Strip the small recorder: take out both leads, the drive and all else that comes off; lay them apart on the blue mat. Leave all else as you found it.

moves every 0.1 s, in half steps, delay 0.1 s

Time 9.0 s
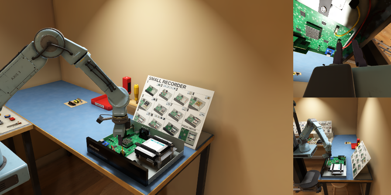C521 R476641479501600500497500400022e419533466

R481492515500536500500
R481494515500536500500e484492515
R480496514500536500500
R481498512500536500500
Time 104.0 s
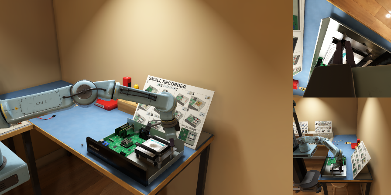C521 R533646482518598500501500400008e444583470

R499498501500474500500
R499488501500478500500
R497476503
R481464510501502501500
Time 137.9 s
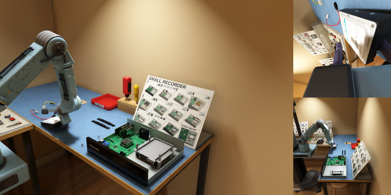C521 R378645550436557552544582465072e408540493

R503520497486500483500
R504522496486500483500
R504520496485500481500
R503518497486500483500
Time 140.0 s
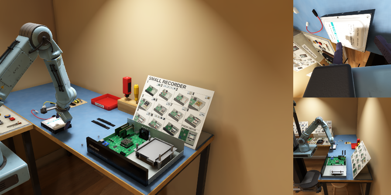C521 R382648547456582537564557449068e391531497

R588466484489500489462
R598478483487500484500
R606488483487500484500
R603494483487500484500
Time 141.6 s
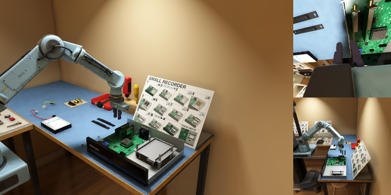C521 R469640531498600502577503437019e407548501

R516516499
hold
R500500500
hold
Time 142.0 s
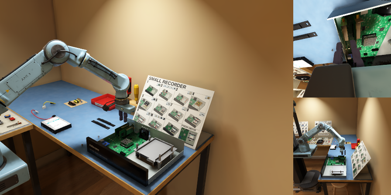C521 R472643531500600500578501437019e408550502

hold
hold
hold
R499518499
R500538497
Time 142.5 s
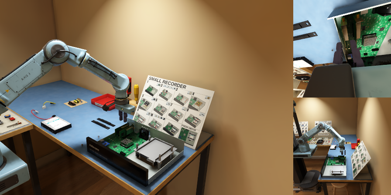C521 R472643531500600501578500437019e408550502

R500546497
R500542497e505524514
R501532496e503520511
R503526497499502499500e504516507
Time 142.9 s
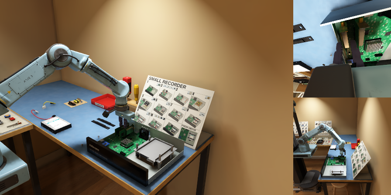C521 R472652530500600500578501437019e410554503

R503514497
R501504499500500500500
hold
hold
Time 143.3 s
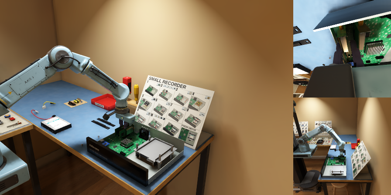C521 R472654530500600500577500436019e411556504

R500500500500500500481
hold
hold
hold
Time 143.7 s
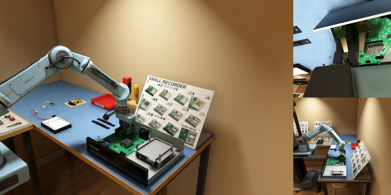C521 R472654530500600500577500436012e411556504

hold
hold
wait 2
R499492501
R499484501
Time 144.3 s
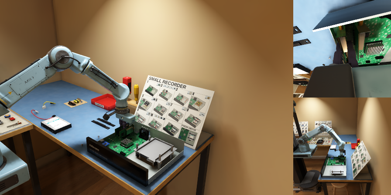C521 R472654529500600500577500436011e411556504

R496468501
R489458500
R460464494
R428470489
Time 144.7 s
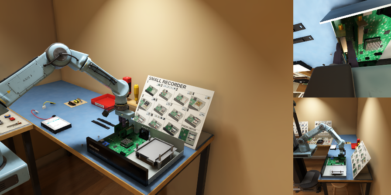C521 R470648530500600500577500436011e407550503

R405480486
R400494486
R398504485
R397508486
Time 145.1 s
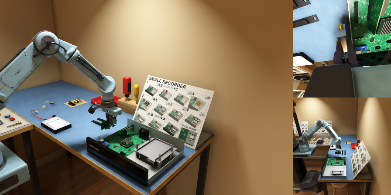C521 R450645527500600500577500436011e394537502

R397510486500498500500
R398514487
R400522486
R404530487e459490509
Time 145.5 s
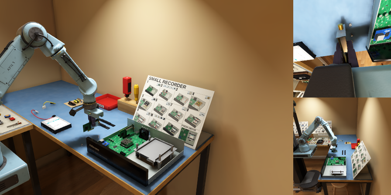C521 R431647524501600500578500437011e386532501

R427538491
R453542492
R479536495
R493526498
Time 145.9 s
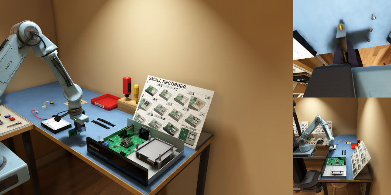C521 R414656521500600500578500437011e381532504

R500514500
hold
hold
R499506501500500500512
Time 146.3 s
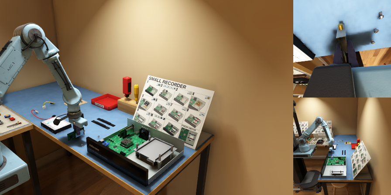C521 R414658521500600500578500437011e382533504

R499508501500500500524
R500508503
R500506503500500500521
R499506501
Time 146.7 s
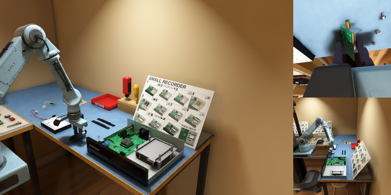C521 R414659522500600500578500437038e383535505

hold
hold
hold
hold
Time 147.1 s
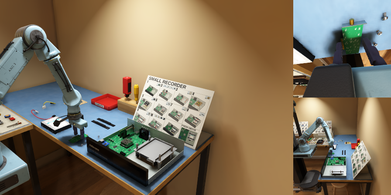C521 R414660522500600500578500437046e383535505

R501484501
R507468504500500500473
R532454505
R561452502
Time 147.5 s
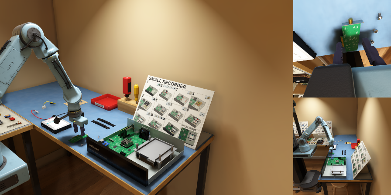C521 R415655522500600500578500437042e381533504

R583458502
R593464504
R598472503
R600476503
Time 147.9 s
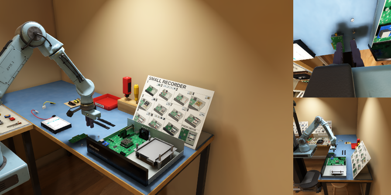C521 R433647523500600500578500437019e385532501

R600480503
R600482503
R600482503e548536501
R600482506
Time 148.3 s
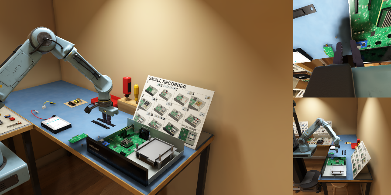C521 R458642524500600500578500437019e399539500

R598488505
R590496504
R566510502
R538518502501502499500
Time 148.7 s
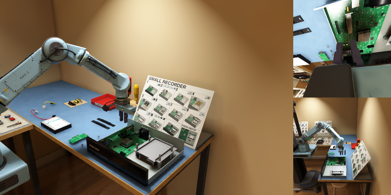C521 R476641525499600500578500437019e410549499

R517512500
hold
hold
hold
hold
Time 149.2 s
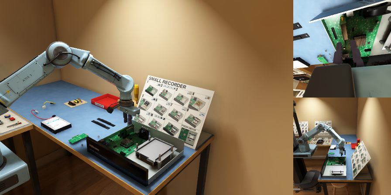C521 R478642525500600500577500436019e412551499

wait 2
R500520500
R500538500500498500500
R500546500
R501540501
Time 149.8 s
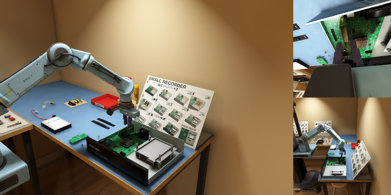C521 R478647525500600500577500437019e413553500

R500536500
R501526499
R501514499
R503504500
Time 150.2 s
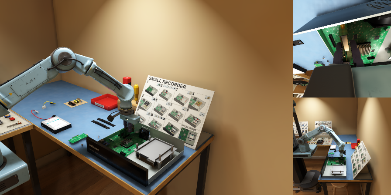C521 R478654525500600500578500437019e415557501

R501500499
hold
hold
R500500500500500500481
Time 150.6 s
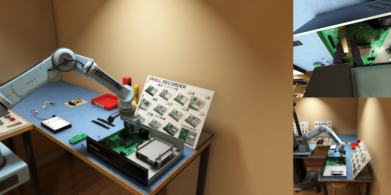C521 R479655524500600500578500437019e415558501

hold
hold
hold
hold
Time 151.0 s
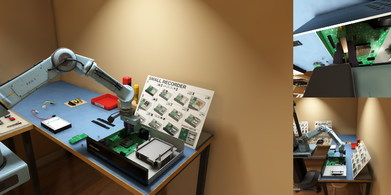C521 R479655524500600500578500437012e415558500

hold
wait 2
R499492501
R499484501
R494470503
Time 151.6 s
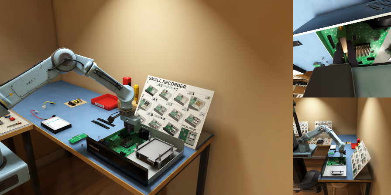C521 R479655524500600500578500437011e415557500

R483460503
R458466505
R428468509
R407478510
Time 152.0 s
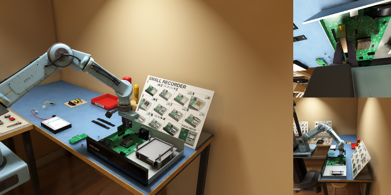C521 R475648525500600501578500437011e411551500

R401492510e432454516
R399502511e433462518
R398504513
R398504513499500501500
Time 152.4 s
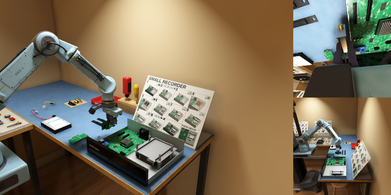C521 R451645528500600501578500437011e394538503

R398506513
R398506513
R399506511
R399508511
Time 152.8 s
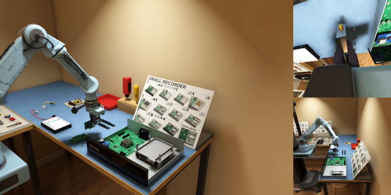C521 R429646530500600500578500437011e381533504

R398512513
R399518511
R407526510
R428534509
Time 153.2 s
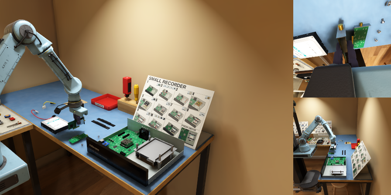C521 R410649532500600500578500437011e372531506

R453540506
R480536503
R494526500
R500512500
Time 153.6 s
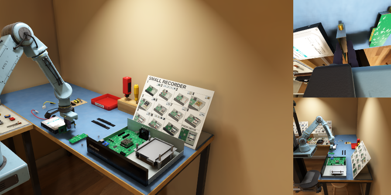C521 R398657534500600500578500437011e368534510

R500504500
hold
hold
R499504501500500500512
R499506501500500500524
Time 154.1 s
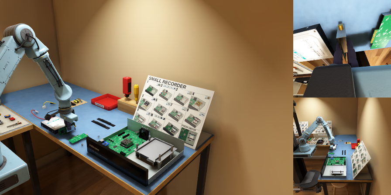C521 R398658534500600500578500437011e369535510

R499510501
R499508501500500500526
R499506501
hold
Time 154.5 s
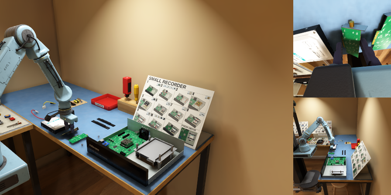C521 R398660534500600500578500437046e369536511

hold
hold
hold
R504482501
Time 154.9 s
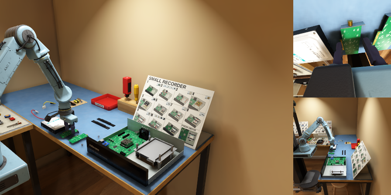C521 R398660534500600500578500437046e369536511

R513464502500500500516e483482486
R541454496e499480482
R574454492
R601462489
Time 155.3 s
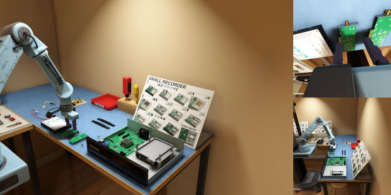C521 R402654534500600500578500437055e368533509

R608472490
R609480489
R610482487
R609486489
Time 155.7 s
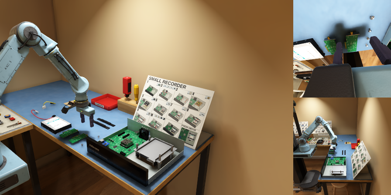C521 R427647531500600500578500437062e383534504

R609486489
R610486487
R609484489e558534494
R610484490
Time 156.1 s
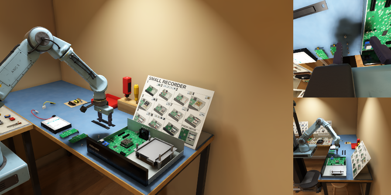C521 R448644529500600500578500437062e394538503

R610486490
R610486487
R609488489
R606494489
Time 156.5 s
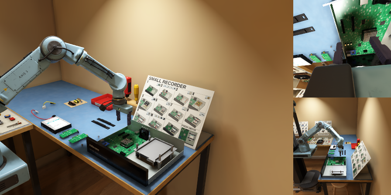C521 R472641527500600500578500437062e408547500

R601502489
R575512491
R547520496
R520514500
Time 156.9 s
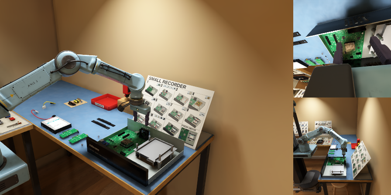C521 R493641524500600500578500437062e422561496

R506506500
hold
hold
hold
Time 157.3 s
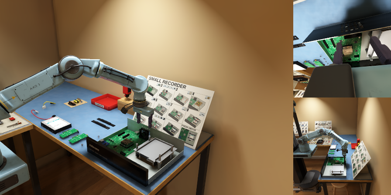C521 R495643524500600500578500437062e424564496

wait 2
R500520500
R500540500
R500552500
R503548500
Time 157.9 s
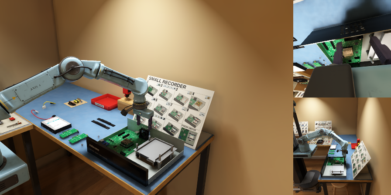C521 R495647524500600500578500437062e425566496

R506538497
R504530496
R503514497
R501506499
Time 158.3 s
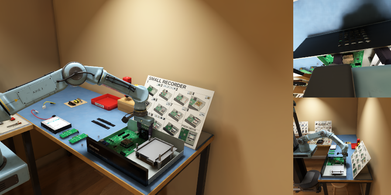C521 R496656524500600500578500437062e427572496

R501500499
R500500500500500500460
R500500500499500499460
R500500500499500499460
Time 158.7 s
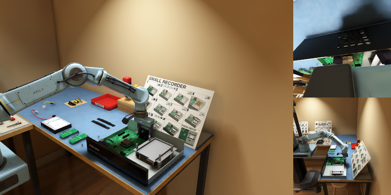C521 R496656524500600500578500437059e427572496

R500500500500500500460
R500500500500500500490
R500500500500500500490
R500500500500500500490
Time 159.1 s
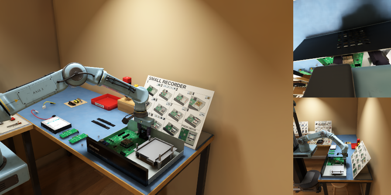C521 R496656524501600500578499437049e427572496

hold
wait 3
R500490500
R499480501
R496458501500500500500
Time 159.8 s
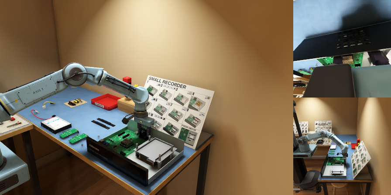C521 R496656524500600500578500437049e427572496

R487450504
R457454516e460448516
R426466530e440440530
R405484540
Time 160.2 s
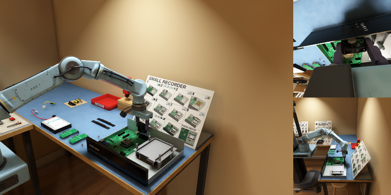C521 R490646526500600500578500437049e418560499

R399498540
R396506543
R395508544
R396512543
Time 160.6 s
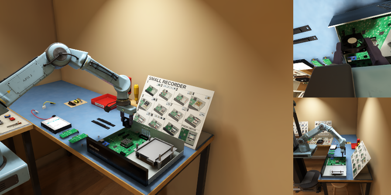C521 R468645535501600500578499437049e403550506

R398516541
R398520544
R403528541e440496530
R422538532e454508531
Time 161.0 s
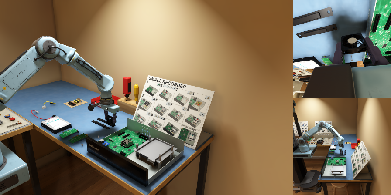C521 R446649544501600500578499437049e390547512

R443546522e473518527
R472542511e491520517
R490532504e503518511
R500516500e504508504
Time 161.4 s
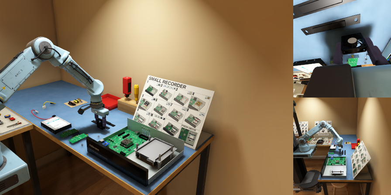C521 R436657548501600499578499437049e386550516

Re503502500
hold
hold
R500502500501500501510
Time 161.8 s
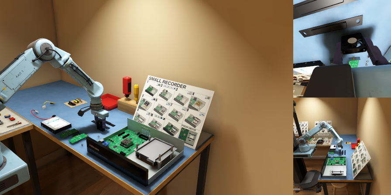C521 R436659548501600499578499437049e387551516

R500502500501500501509
hold
hold
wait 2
R499482501
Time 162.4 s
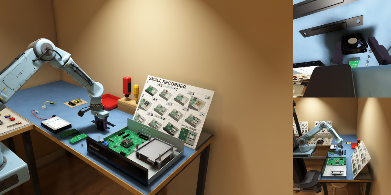C521 R436659548500600500578500437058e388551516

R497464503
R500446497
R511436489500500500494
R534440466
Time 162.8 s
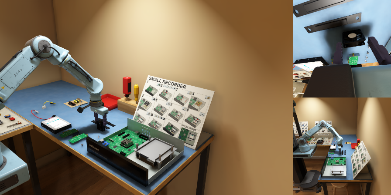C521 R436652548500600500578500437058e386546514

R554454444
R567470432e534482466
R569478430
R570486429
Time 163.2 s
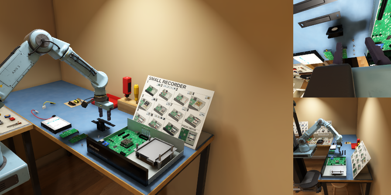C521 R446642538500600500578500437052e390540506

R572488427
R572492427
R570494429499500499500
R569500430
